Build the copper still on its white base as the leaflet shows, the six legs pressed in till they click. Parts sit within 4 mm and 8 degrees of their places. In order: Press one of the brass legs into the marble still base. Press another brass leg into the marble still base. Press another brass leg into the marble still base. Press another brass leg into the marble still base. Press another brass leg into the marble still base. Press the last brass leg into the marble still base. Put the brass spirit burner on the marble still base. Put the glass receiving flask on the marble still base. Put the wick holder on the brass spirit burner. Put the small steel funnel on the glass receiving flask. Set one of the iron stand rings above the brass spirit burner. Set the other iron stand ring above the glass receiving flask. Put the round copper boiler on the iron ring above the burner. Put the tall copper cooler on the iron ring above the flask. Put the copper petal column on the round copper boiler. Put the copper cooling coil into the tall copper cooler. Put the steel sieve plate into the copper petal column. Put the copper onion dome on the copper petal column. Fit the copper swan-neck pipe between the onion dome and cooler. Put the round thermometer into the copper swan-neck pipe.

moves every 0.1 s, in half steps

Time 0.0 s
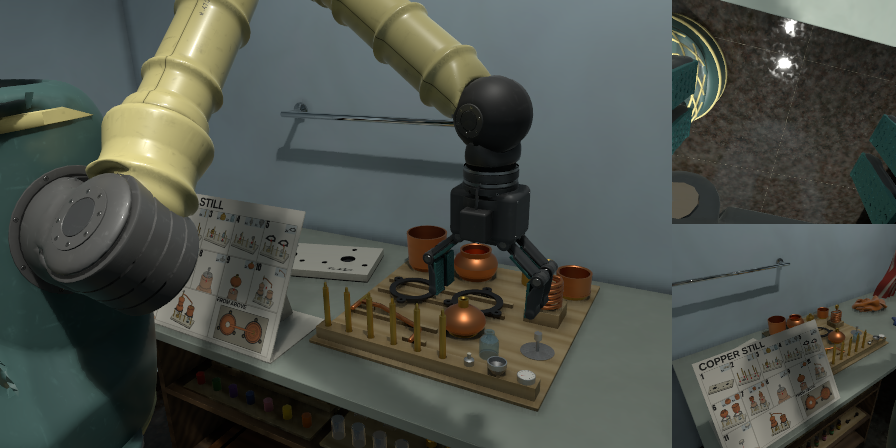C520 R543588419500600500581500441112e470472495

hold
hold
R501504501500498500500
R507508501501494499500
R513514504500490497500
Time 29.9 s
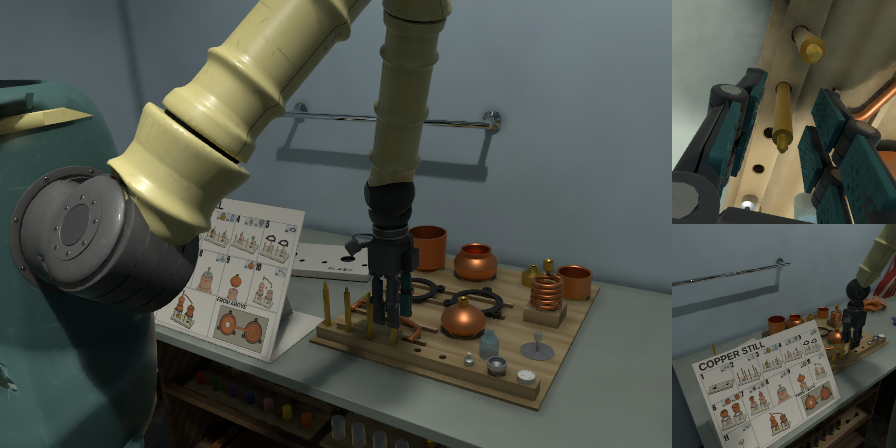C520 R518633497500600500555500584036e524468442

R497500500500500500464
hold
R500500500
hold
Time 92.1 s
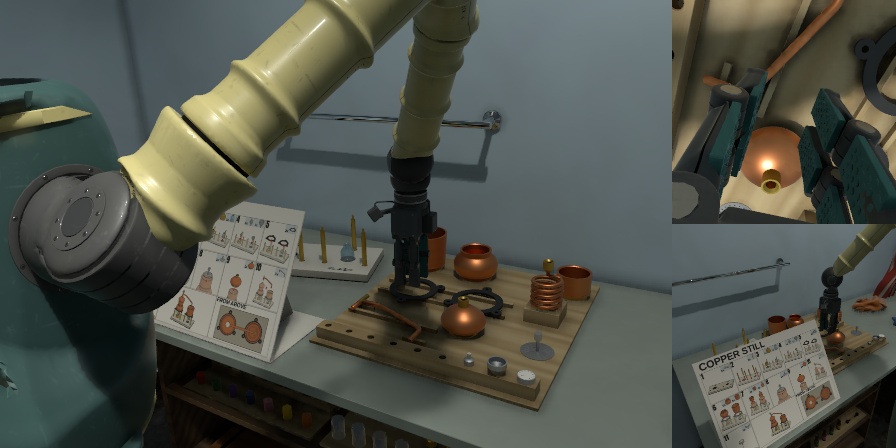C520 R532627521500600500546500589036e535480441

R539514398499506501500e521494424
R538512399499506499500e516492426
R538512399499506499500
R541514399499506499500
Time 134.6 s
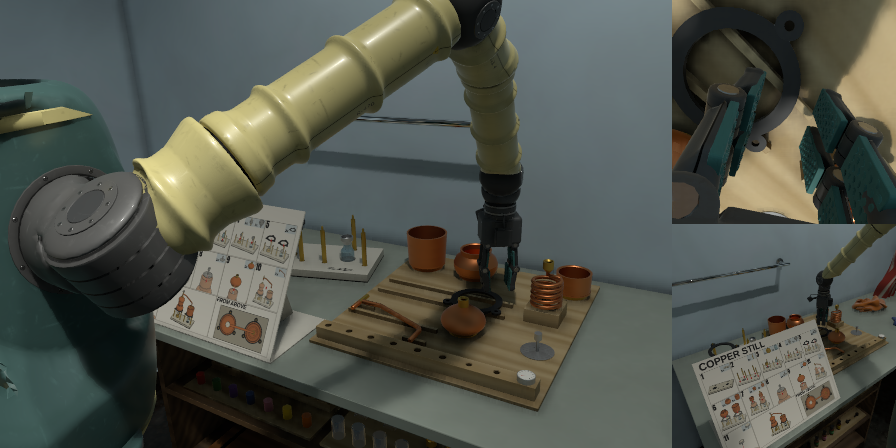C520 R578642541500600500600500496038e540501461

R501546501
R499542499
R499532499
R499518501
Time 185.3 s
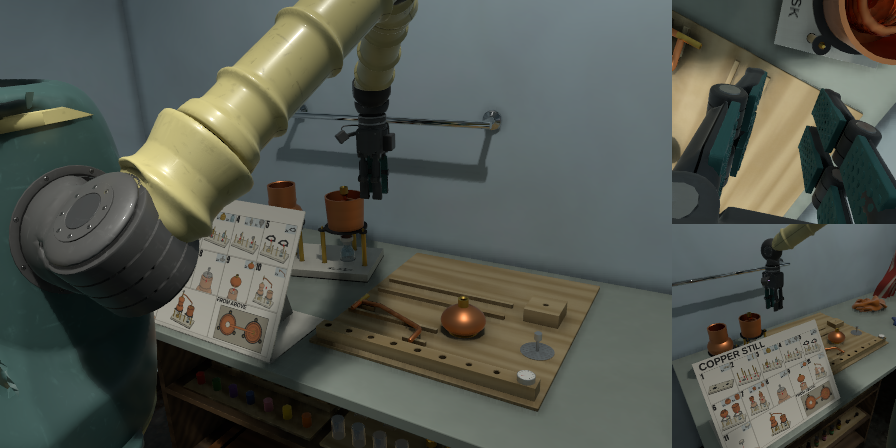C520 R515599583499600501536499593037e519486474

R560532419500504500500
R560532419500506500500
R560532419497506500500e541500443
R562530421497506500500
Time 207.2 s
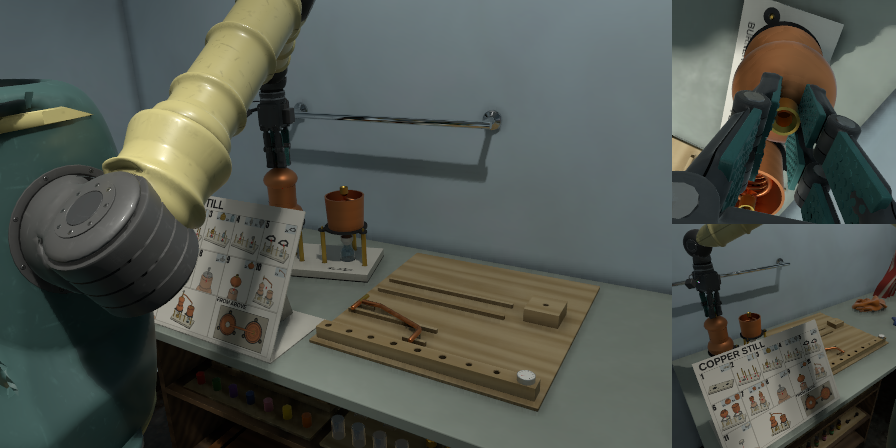C520 R457588619500600500530500595020e479492507

hold
hold
hold
hold
R501478496499500499485
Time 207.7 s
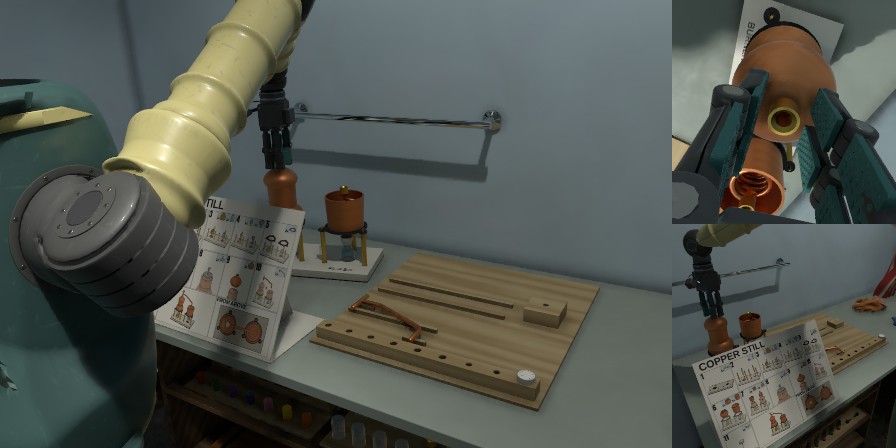C520 R457588619500600500530500595034e479492507

R505456491497502500500
R517454475497506503500
R535468456496510504500
R551494438493514505500
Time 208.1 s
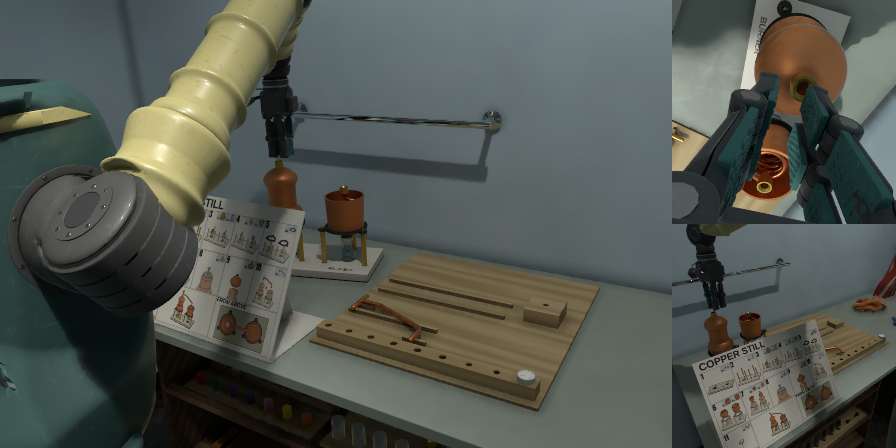C520 R461580614499600498534502594019e482486502

R558518428492516506500
R556538427492516506500
R553552430493514505500e558496463
R552558431493514505500
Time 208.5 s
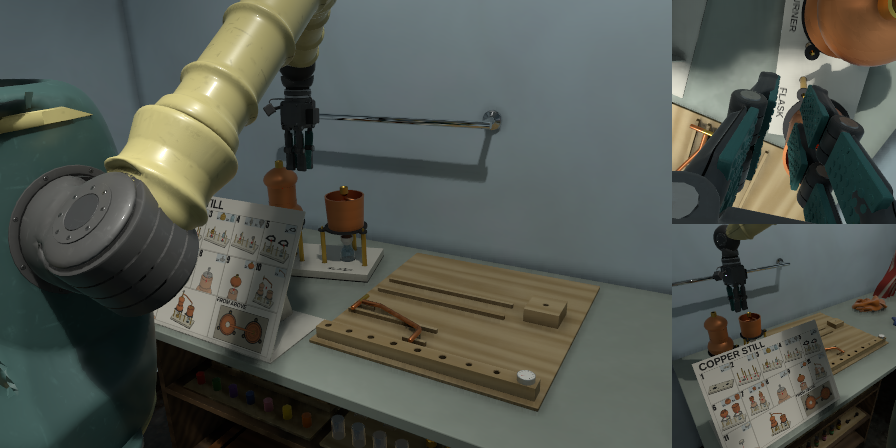C520 R473587598494600494545508589019e493482493

R551558433492514506500
R552556434492516506500
R551556433493516505500
R551558433493514505500
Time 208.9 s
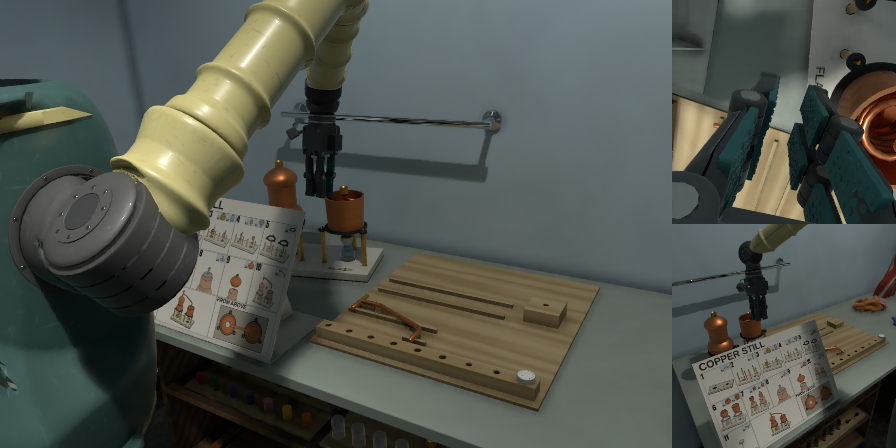C520 R485600584489599490555515582019e504483486

R551558433493514505500
R554558432492514503500
R552556434493514505500
R549556434492514506500e551524471
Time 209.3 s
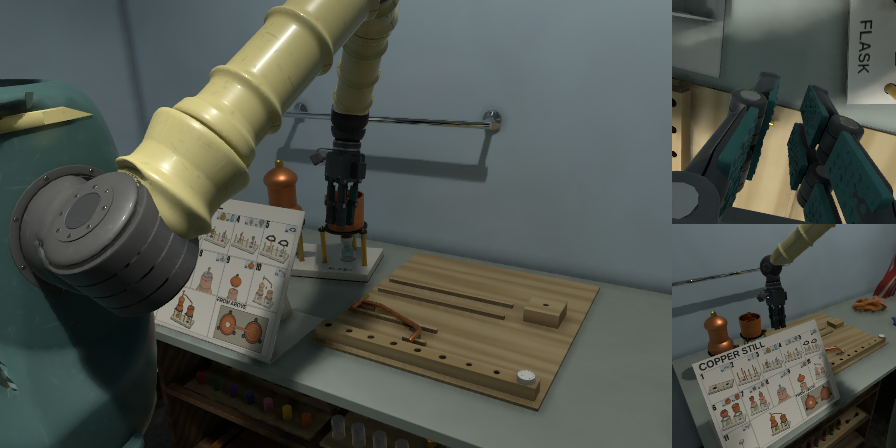C520 R496613569484598486562521575019e514486480

R552558434493516505500e551526471
R552558434493516505500
R552558431493514505500
R551556433493514505500
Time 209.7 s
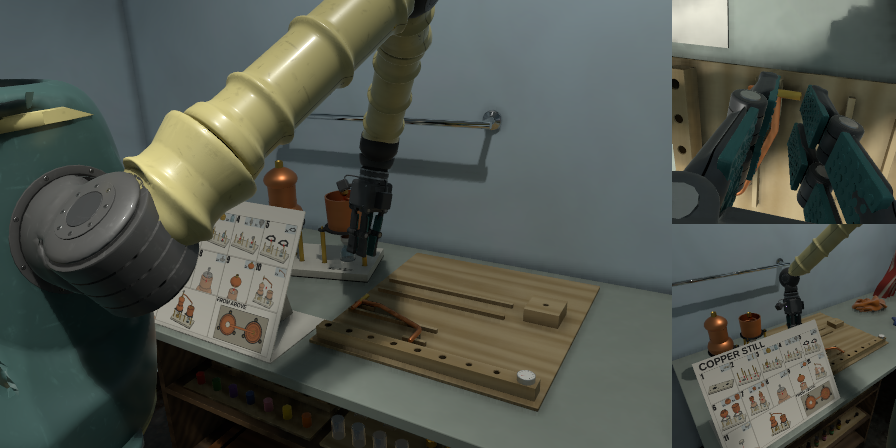C520 R508626554479596483570527566019e525491473

R551556433493514505500
R551558435493514505500
R547556440493514505500
R535550453494510503500
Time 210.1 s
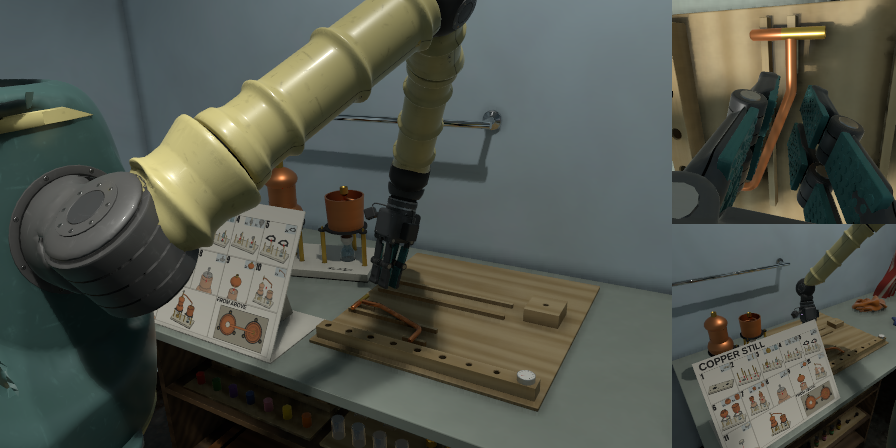C520 R518637542474595481575532558019e534498467

R523540469496506502500
R509520487
R501506496
hold
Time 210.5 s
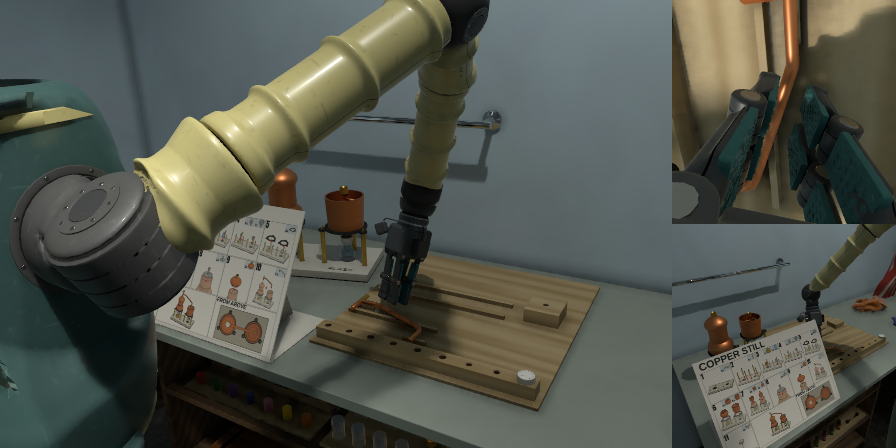C520 R522644536471594480576535554019e537501466

hold
R498504496499502499500
R497510492
R494518492500502500500
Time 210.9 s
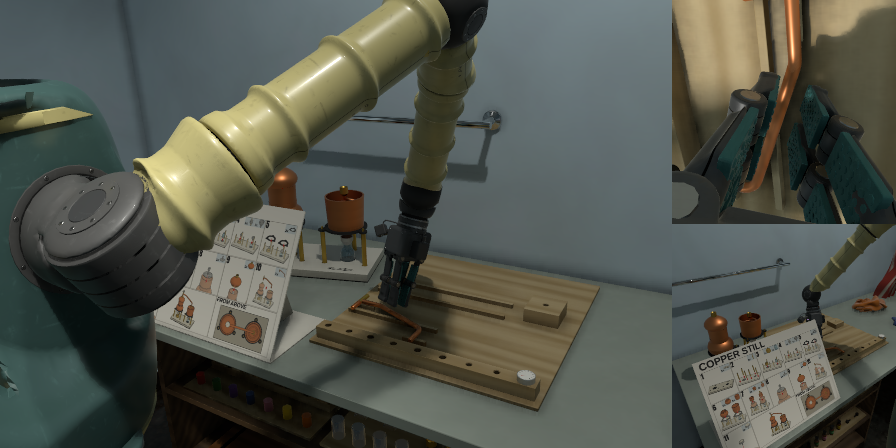C520 R522645535472594480577535553019e537501466

R493524493
R493524496
R494518497
R494508497
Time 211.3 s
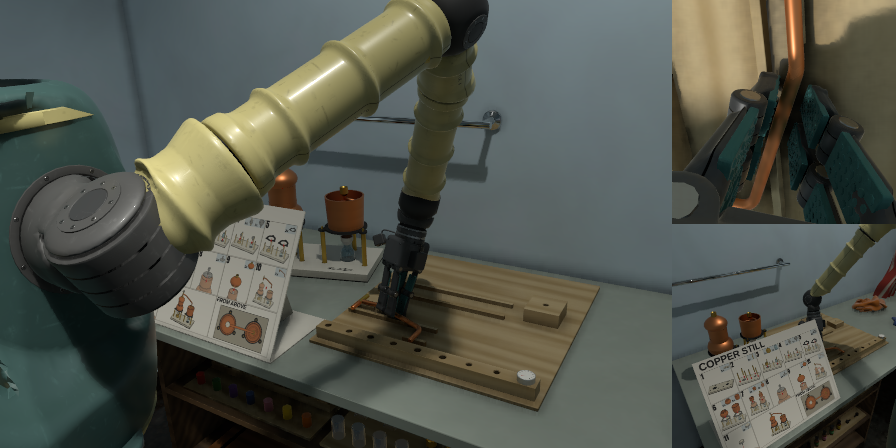C520 R521650534471594480577535553019e537504468

hold
hold
R501500501501500499481
hold
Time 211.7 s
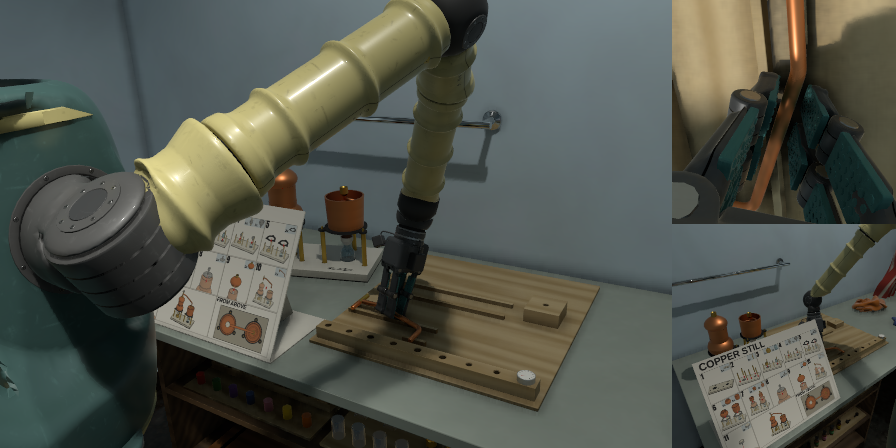C520 R520651534472594481578534553016e537504468

R499498501500500500500
hold
hold
hold
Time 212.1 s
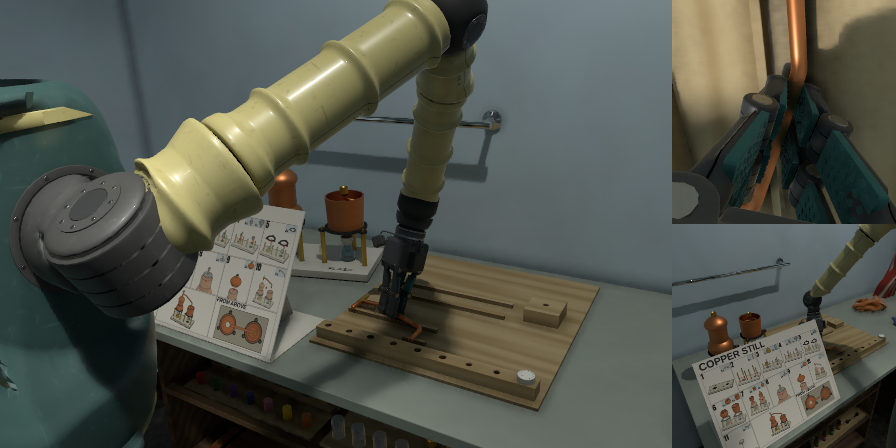C520 R520650534472594481578534553009e537504468

R499500499e495496506
Re474482522
Re458472537
Re451472542
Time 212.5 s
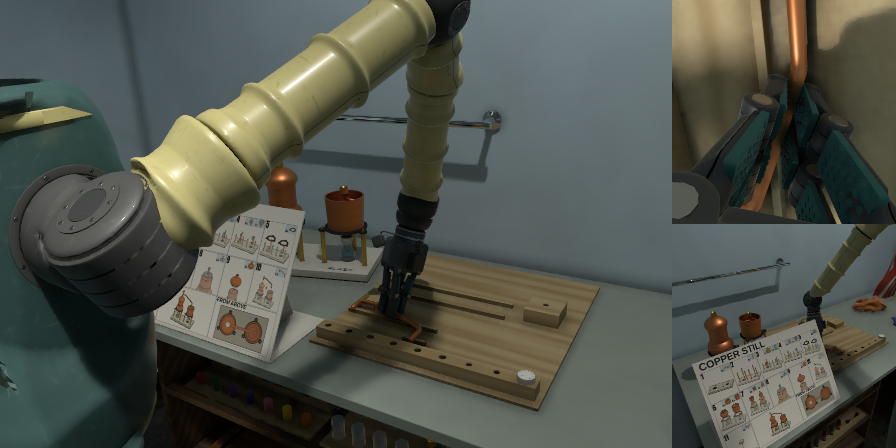C520 R520650534472594481577534553009e532500472

Re448474542
Re448476542
R501498499e448480542
Re447482541
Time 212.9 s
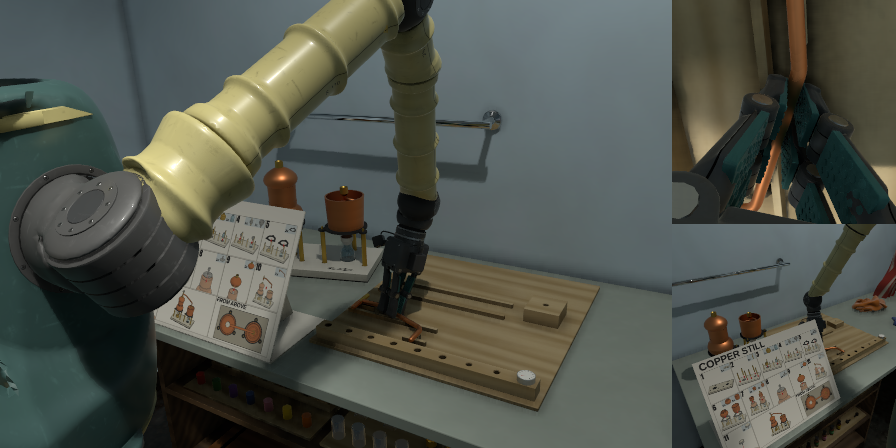C520 R520650534472594481577534553009e521495481

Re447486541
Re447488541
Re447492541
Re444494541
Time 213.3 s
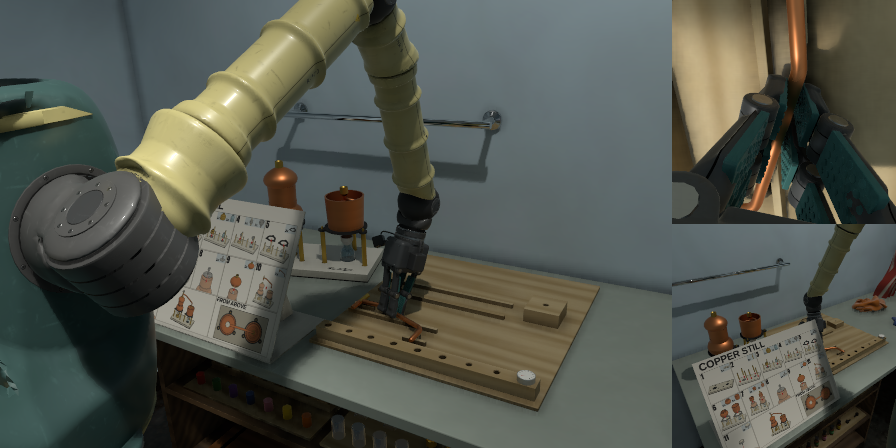C520 R520651534472594481577534553009e509493490

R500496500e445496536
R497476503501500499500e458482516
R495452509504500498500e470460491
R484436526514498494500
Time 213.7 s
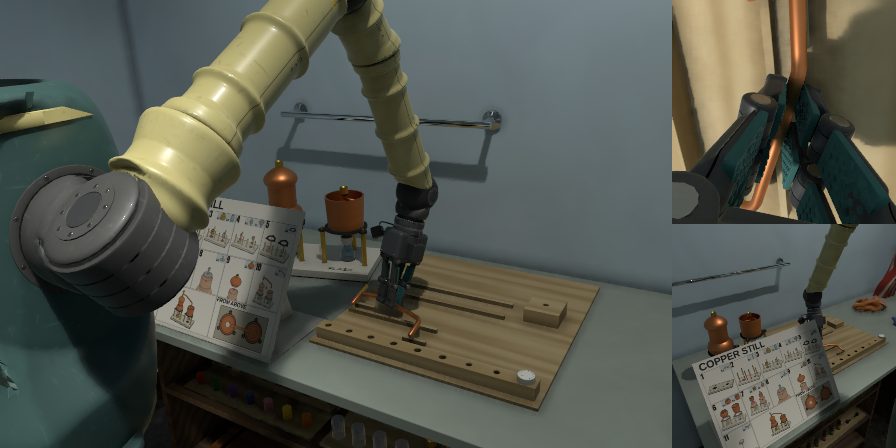C520 R520644535473595484578531554010e500488493

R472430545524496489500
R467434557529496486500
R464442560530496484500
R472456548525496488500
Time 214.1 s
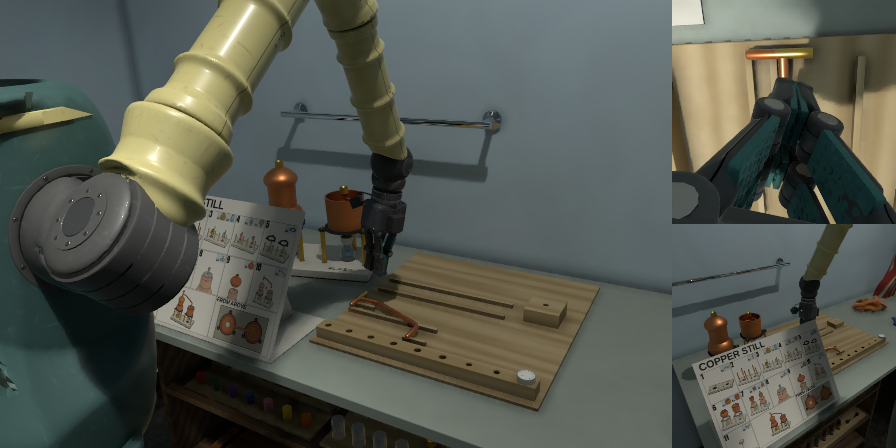C520 R513631546483598501578513561000e493474486

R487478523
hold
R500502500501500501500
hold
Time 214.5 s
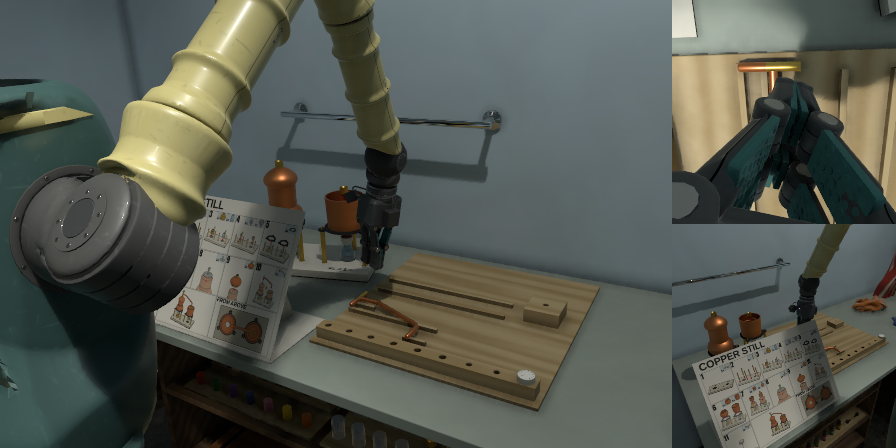C520 R512629549485599506578508562000e492472484

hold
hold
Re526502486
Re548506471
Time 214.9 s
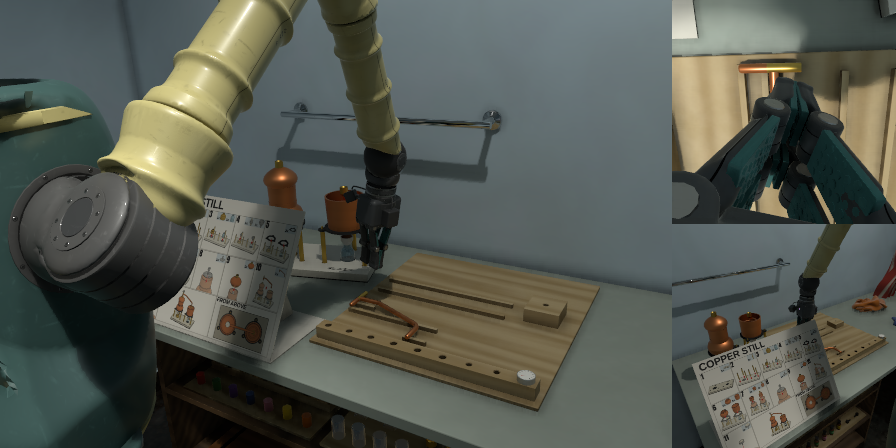C520 R511628549485599507578508562000e494472483

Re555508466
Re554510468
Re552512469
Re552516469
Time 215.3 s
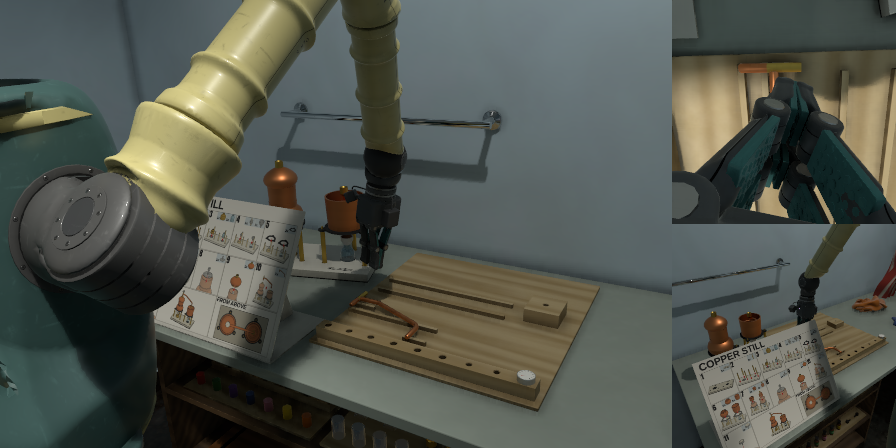C520 R511628549485599507578508562000e505474476

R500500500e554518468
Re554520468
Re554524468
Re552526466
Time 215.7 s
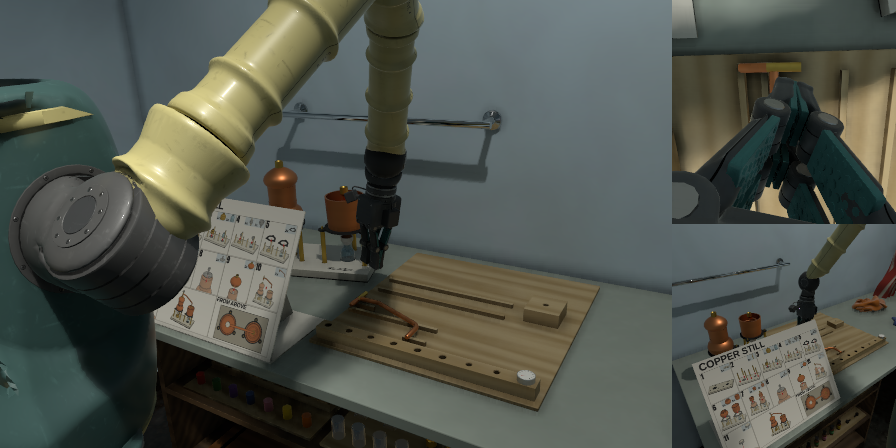C520 R511628549485599507578508562000e517478469

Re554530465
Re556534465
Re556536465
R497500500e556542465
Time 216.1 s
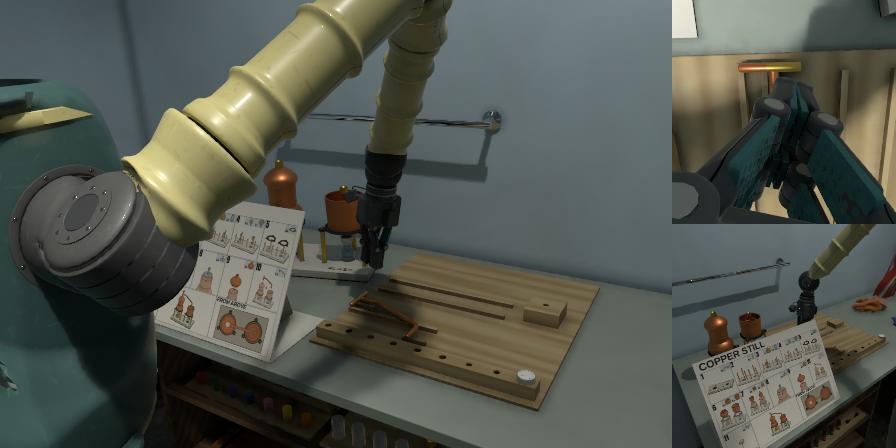C520 R511628549485599507578508562000e529485461

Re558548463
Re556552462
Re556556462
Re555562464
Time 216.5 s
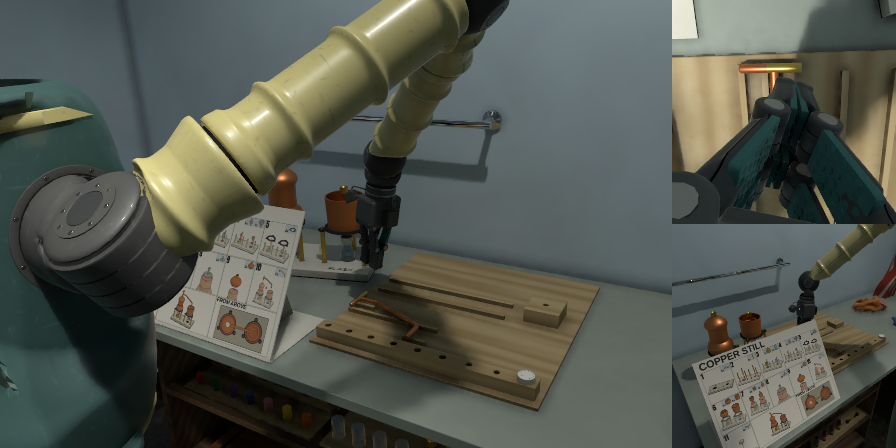C520 R511628549485599507578508562000e541496453

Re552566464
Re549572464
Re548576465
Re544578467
